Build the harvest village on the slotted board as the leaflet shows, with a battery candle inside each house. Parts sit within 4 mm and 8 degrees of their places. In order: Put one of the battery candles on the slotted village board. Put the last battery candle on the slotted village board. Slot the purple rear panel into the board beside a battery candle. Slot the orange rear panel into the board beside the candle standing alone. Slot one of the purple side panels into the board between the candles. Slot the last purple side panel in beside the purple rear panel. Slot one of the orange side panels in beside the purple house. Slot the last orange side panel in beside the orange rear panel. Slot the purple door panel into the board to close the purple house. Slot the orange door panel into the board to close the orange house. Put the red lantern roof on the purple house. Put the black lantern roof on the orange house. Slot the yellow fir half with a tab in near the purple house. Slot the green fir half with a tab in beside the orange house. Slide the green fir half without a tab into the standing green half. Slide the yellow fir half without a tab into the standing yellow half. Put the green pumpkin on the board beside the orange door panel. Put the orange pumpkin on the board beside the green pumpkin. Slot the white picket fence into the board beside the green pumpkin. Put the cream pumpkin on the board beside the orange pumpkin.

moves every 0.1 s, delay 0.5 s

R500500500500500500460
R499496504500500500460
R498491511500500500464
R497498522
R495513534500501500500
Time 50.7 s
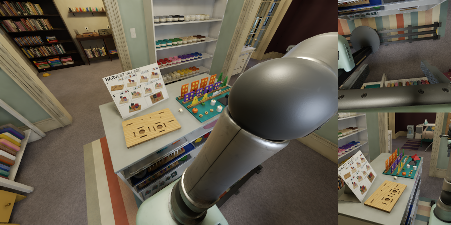C544 R608585329500600500587500549110e533524279 E471544

R494523542
R493526544500501500500
R494525544500502500500
R494525543
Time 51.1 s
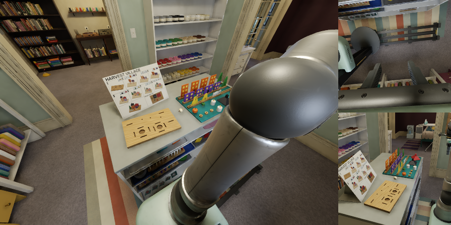C544 R608583333500600500587500549056e534524280 E471544

R493525543
R493525543501501500500
R493525543
R494525543500501500500
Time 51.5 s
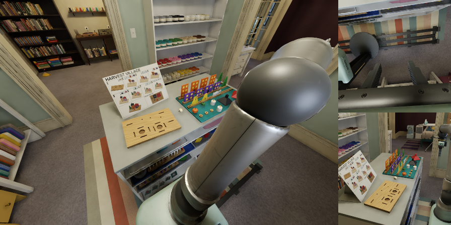C544 R605593351500600500588500547056e540526286 E471544

R494525543500501500500
R494525543501502500500e516519528
R493525542
R493525542
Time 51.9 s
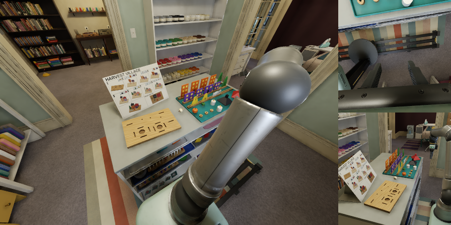C544 R602604370500600500589500546056e548530297 E471544

R493525543500501499500
R494525543
R495524534501501500500
R497522521
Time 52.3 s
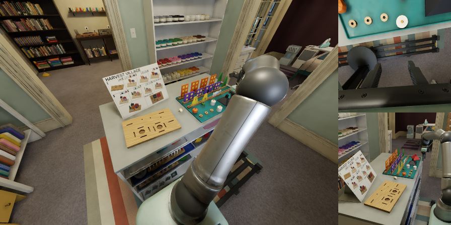C544 R599615389499600500590501544056e555539310 E471544

R499514510
R499506504500500500500
hold
hold
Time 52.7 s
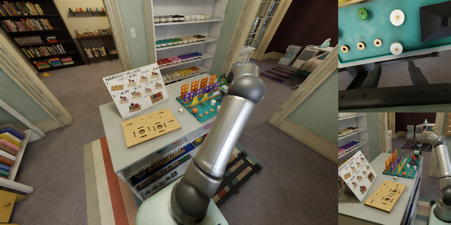C544 R596627408500600499590500543056e559550326 E471544

R500503499
R501515498
R502528496
R501531497
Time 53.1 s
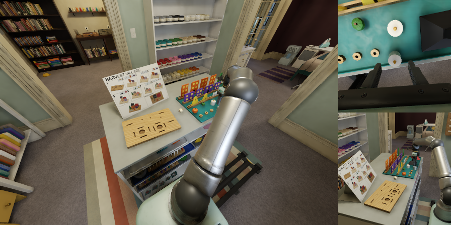C544 R596632412500600500591500542056e560556331 E471544

R500525499
R500514500
hold
hold
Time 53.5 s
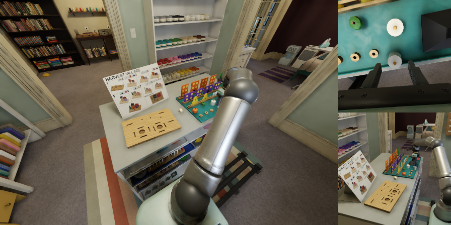C544 R596636412500600500591500542056e561556331 E471544

R500500500
R500501500500500500460
R500500500500500500460
R500500500500500500460
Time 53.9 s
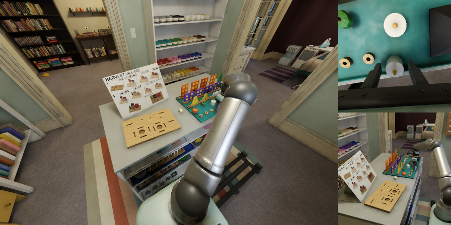C544 R596645411500600500591500542056e562558332 E471544

R500500500500500500490
R500500500500500500490
R500500500500500500490
hold
hold
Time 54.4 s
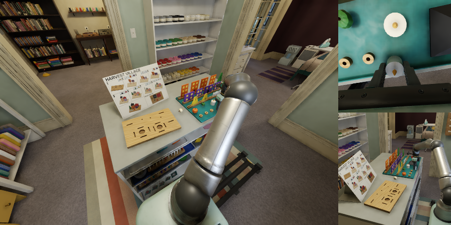C544 R596645411500600500591500542035e562558332 E471544

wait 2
R499485500
R495471498
R480471492
R465481486
R456490483
R453496482e480476480
R453499482
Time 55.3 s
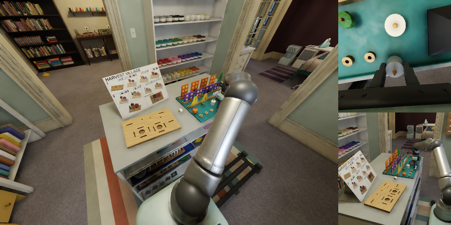C544 R596641411500600500591500542035e561557332 E471544

R453499481
R452499482
R453499482
R453499482
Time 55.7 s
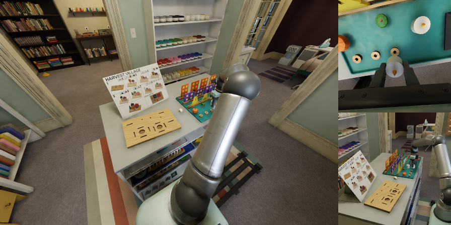C544 R580634405500600500591500542035e553547325 E471544

R453499482
R453499482
R453498482
R453498482
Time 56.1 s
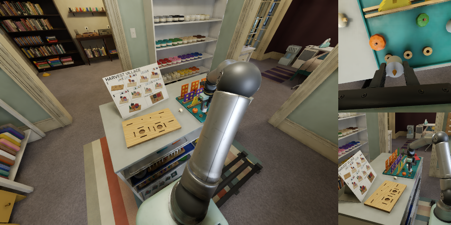C544 R559633397500600500591500542035e544538317 E471544

R453499482
R453499482
R452499481
R453499481
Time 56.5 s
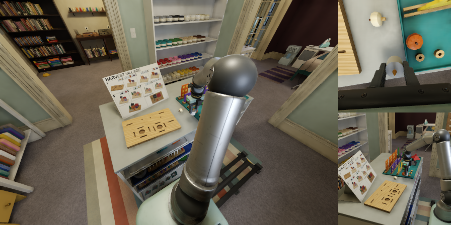C544 R538633389500600500591500542035e534532310 E471544

R453499482
R453499482
R454500482
R459505485
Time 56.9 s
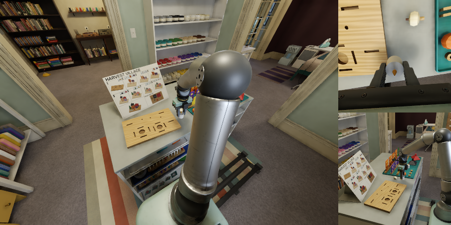C544 R517632380500600500591500542035e526528304 E471544

R467511488
R481516493e499503510
R494517497e502504512
R501511500
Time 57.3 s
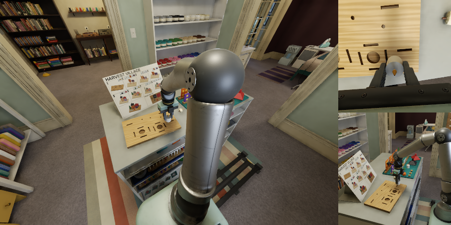C544 R496632372500600500591500542035e520526299 E471544

R500504500
hold
hold
R501501500
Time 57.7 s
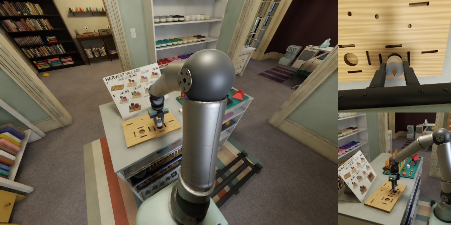C544 R484637368500600500591500542035e517527301 E471544

R501502499
R501503499
R500503500
R500504500
R500506500
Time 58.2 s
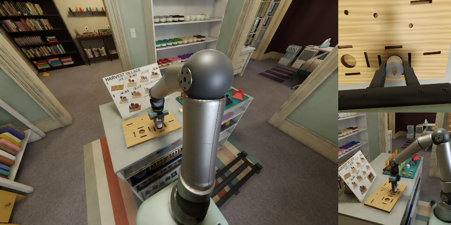C544 R484640368500600500591500542035e518528303 E471544

R500509500
R500511500
R500508499
hold
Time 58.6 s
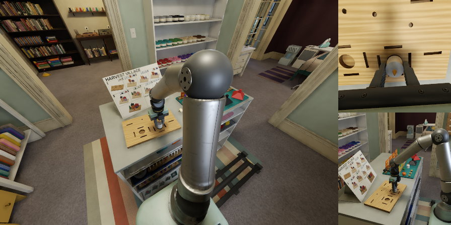C544 R484641367500600500591500542035e518528303 E471544

hold
R500501500
R500501500500500500514
hold
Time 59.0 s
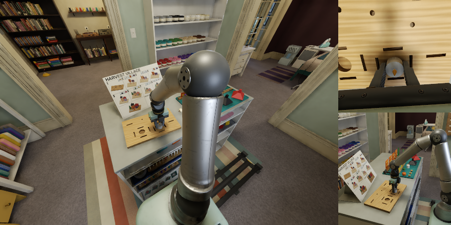C544 R484645367500600500591500542035e518529306 E471544

hold
hold
R500497500
R500486500
R501474501500500500508
